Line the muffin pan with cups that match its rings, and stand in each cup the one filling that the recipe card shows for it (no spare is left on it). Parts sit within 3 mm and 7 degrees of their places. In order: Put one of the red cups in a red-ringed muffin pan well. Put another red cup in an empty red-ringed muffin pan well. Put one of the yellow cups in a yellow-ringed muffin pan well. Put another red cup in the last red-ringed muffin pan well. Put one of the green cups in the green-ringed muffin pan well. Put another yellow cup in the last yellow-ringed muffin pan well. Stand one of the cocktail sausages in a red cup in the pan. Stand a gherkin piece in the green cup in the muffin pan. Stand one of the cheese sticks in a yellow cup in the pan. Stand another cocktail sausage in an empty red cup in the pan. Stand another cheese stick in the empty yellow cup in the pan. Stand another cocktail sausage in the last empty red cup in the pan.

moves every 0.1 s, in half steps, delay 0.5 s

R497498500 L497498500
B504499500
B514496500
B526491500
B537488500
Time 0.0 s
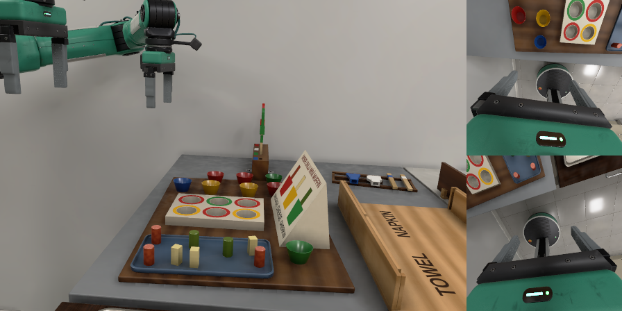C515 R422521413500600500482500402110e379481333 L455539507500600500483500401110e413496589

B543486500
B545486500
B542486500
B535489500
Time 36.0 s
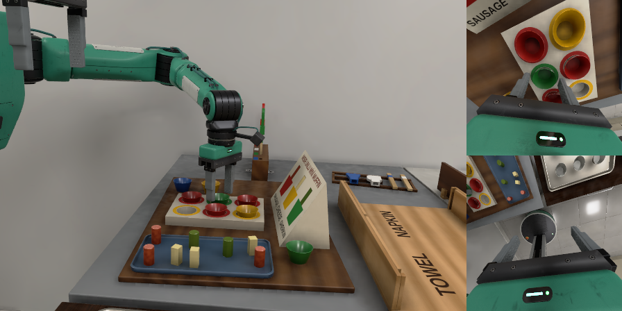C515 R438511390500600500482500402110e398478310 L496588480500600500443500418061e452516560

L482500564500468500500
L482502561500470500500
L484506549500478500500
L488510535502486501500
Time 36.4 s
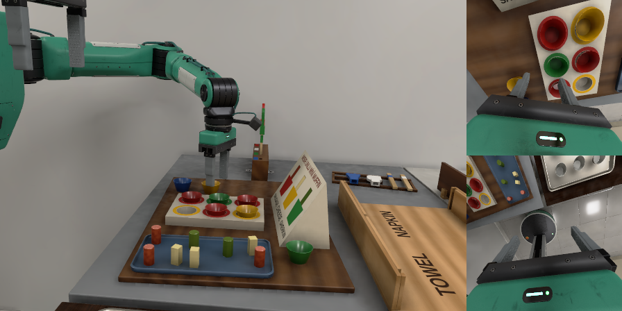C515 R438511390500600500482500402110e398478310 L493582490500600500461500408061e447512568

L494510516502492501500
L499508504
hold
hold
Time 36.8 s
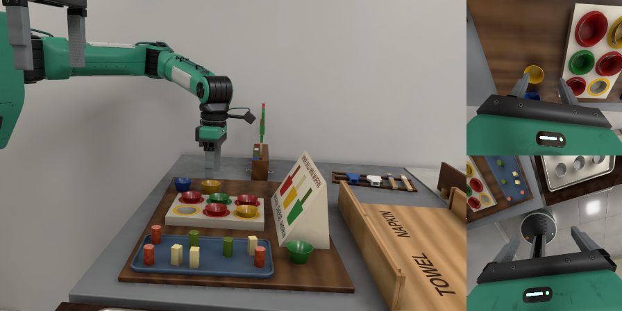C515 R438511390500600500482500402110e398478310 L489582504500600500484500401061e438513579

hold
L497514500
L500530500500500500497
L500532500e508504494
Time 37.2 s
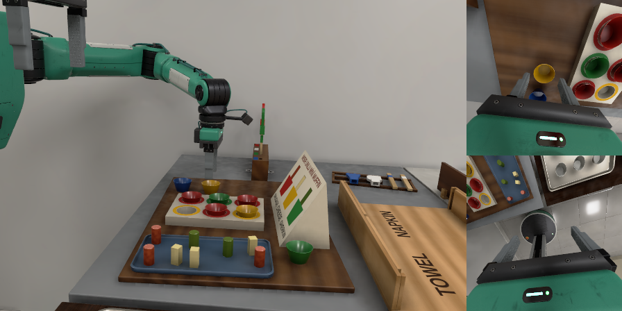C515 R438511390500600500482500402110e398478310 L488585508500600500491500400061e435514582

L498524499498500499497e505502494
L498512499e503506497
L497502500500500500497
hold
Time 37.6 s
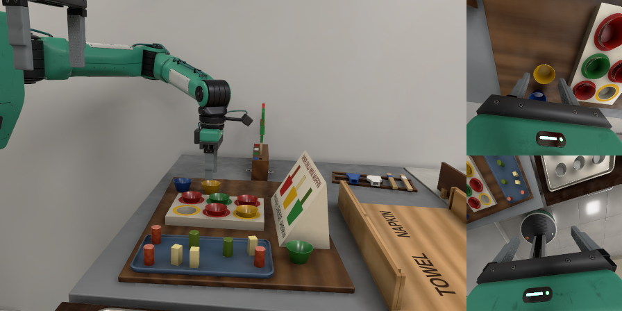C515 R438511390500600500482500402110e398478310 L488586509500600500491500400061e435514582

L498496499501500498497
L498498499
L498498499500500500497
hold
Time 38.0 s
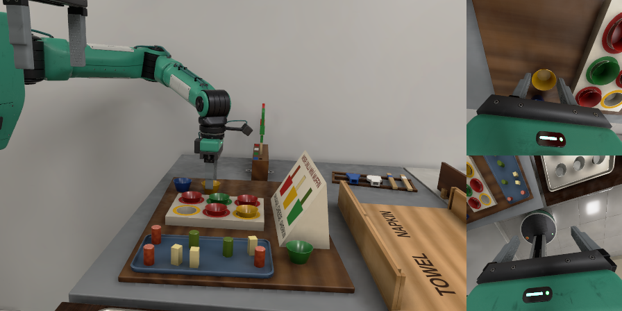C515 R438511390500600500482500402110e398478310 L489592508500600499491499400055e436515581

hold
L497484500
L497468497
L496452489
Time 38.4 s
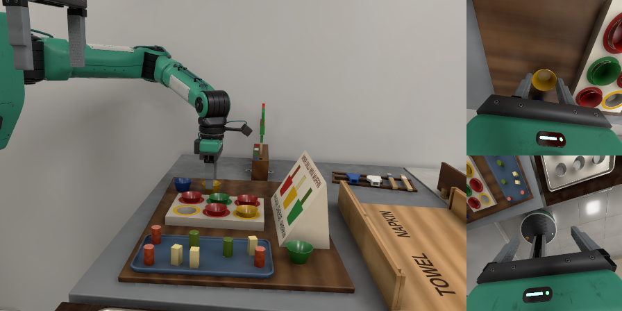C515 R438511390500600500482500402110e398479310 L489592508500600500491500400050e436515581

L490442475500498500500
L483452446500496500500
L480470422500496500500
L478486409500496500500e547494448
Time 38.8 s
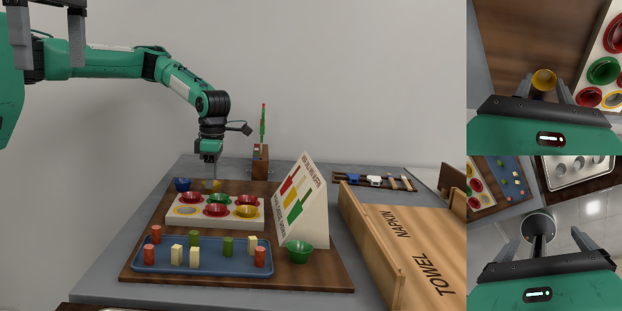C515 R438511390500600500482500402110e398479310 L489591508500600500491500400050e436515581

L475494407500494500500e548492441
L472498407e548498438
L472500410500496500500e546500434
L475500413500496500500
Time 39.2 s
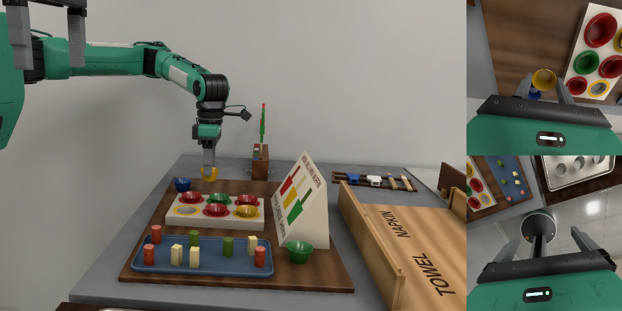C515 R438511390500600500482500402110e398479310 L487581502500600500493500400050e438512579

L477502419499496502500
L484504439
L490508462498498499500
L493510484
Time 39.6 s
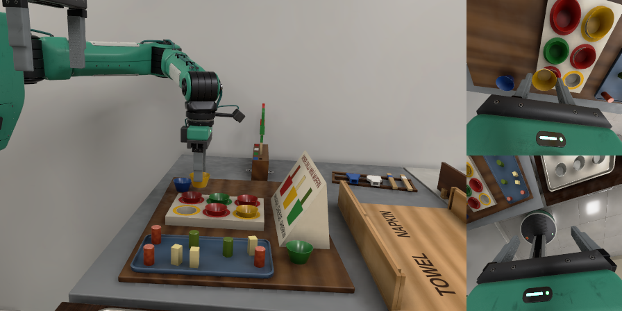C515 R438511389500600500482500402110e398479310 L482579483500600500496500400050e448511567

L495508496
L497504500
hold
L499498502
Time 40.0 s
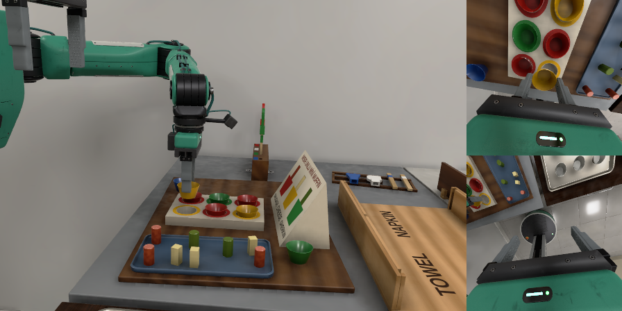C515 R438511389500600500482500402110e398478310 L478580466500600500499500400050e455512554

hold
hold
hold
hold
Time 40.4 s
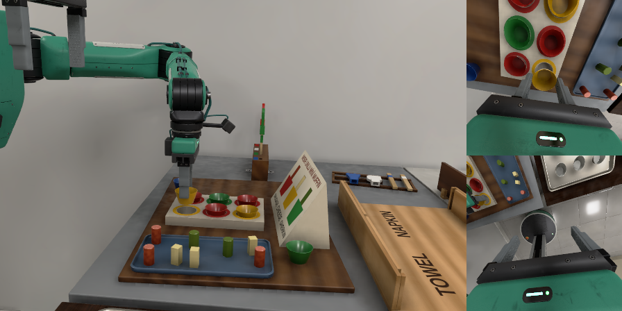C515 R438511390500600500482500402110e398478310 L477582463500600500499500400050e456513552

L499498502
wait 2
L499518502
L499534502
L499538502
L499532502
L499520502
L497510500500500500507
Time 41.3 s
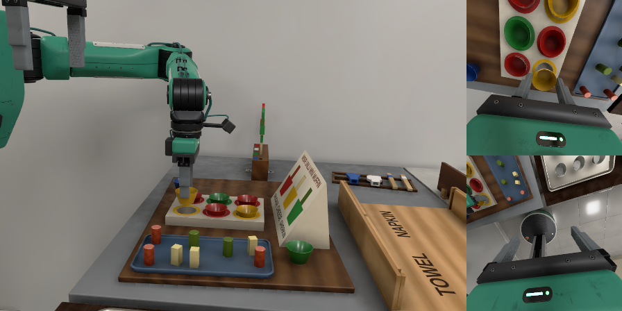C515 R438511389500600500482500402110e398478310 L477582464500600500499500400050e456513553

hold
hold
hold
hold
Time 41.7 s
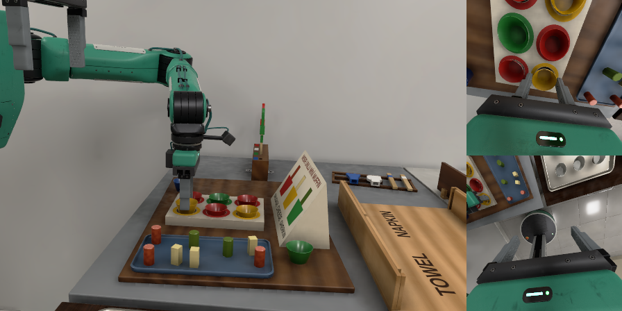C515 R438511389500600500482500402110e398478310 L477590464500600500499500400050e456517552

hold
L499484502e501490498
L497468497500500500497e503482497
L491452479e510478479
L483446456500500500497e519474463
L473462427
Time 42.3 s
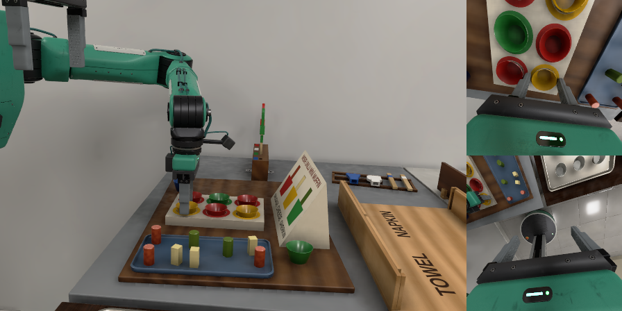C515 R438511389500600500482500402110e398478310 L477591464500600500499500400057e456518552

L467482403500500500497
L464496398
L464500403500500500497
L472506426e516504424
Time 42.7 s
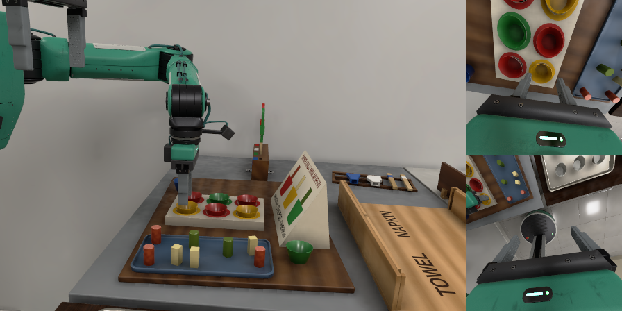C515 R438511390500600500482500402110e398478310 L476584461500600500499500400050e457514551

L481510452500500500497
L491510479
L495508496499500502497
hold
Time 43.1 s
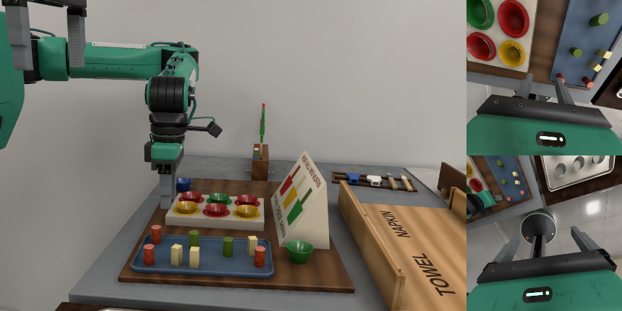C515 R438511389500600500482500402110e398478310 L470580440500600500499500400044e463513534

L499500502498500499497
L499498502
L499498502500500500497
hold
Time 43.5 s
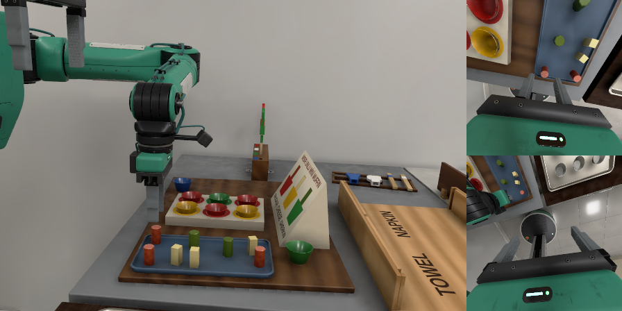C515 R438511389500600500482500402110e398478310 L467583431500600501499501400038e465514522

L499502502500500500497
L499514502
L500528500500500500497
L500530500
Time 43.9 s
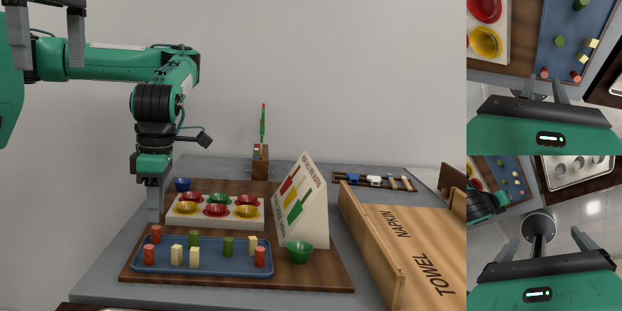C515 R438511389500600500482500402110e398478310 L467583431500600500499500400032e465514522

L499522502500500500497
L497512503
L496504502498500499497
hold
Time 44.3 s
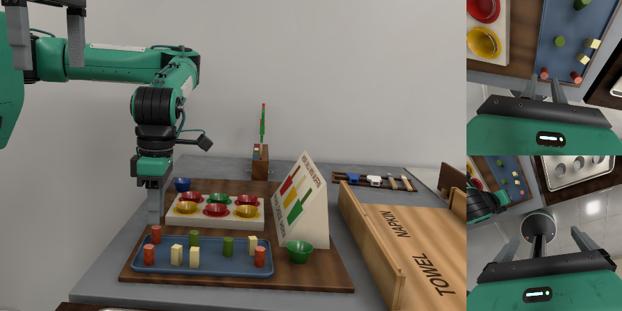C515 R438511389500600500482500402110e398478310 L467585431500600500500500400026e465515522

L499498502500500500497
hold
L499496502500500500497
L499484502
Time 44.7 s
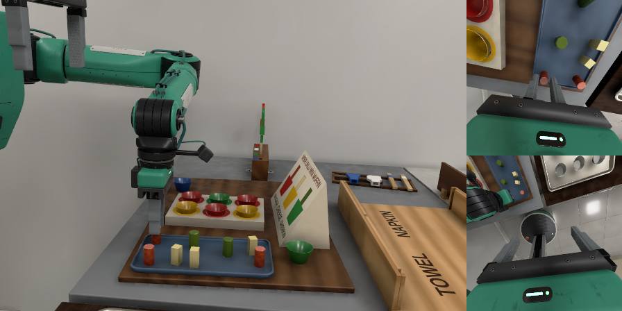C515 R438511389500600500482500402110e398478310 L467590431500600500499500400020e465518522

L499468504
L507448514
L522438527e498464524
L542452549e492470543
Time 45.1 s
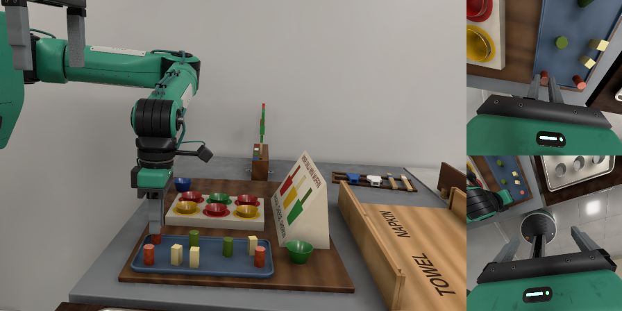C515 R438511389500600500482500402110e398478310 L467590431500600500499500400018e465518522

L559474569e489484556
L567490581
L569494583
L566498580501500498500
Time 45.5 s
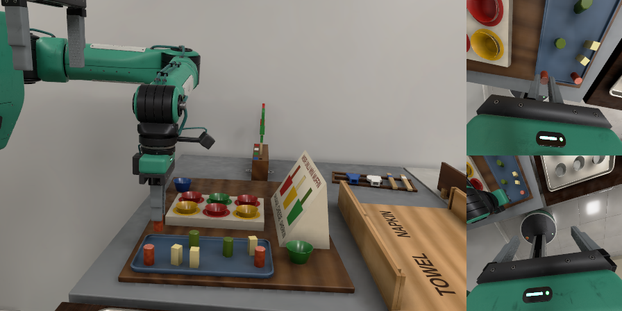C515 R438511389500600500482500402110e398478310 L468581433500600500499500400017e465515523

L562500575
L547506556
L530510536e494504516
L514510517e498502506
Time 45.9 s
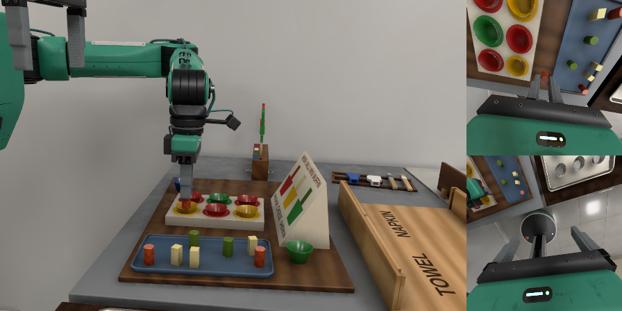C515 R438511389500600500482500402110e398479310 L481577447500600500500500400017e462511535

L503508505e501502496
hold
hold
L497498500
